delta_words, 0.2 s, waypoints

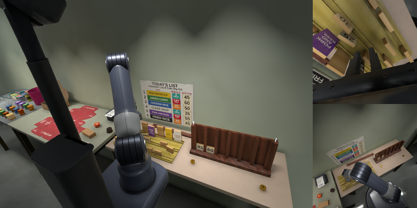R -216 665 925, 0 99 11, -80 7 -60, 21. Base. Camera 764, -5 46 89, 99 11 0

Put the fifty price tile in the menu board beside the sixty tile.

R left 28 down 8 away 32 tipnear 1 ccw 11 tipright 4 B500500500
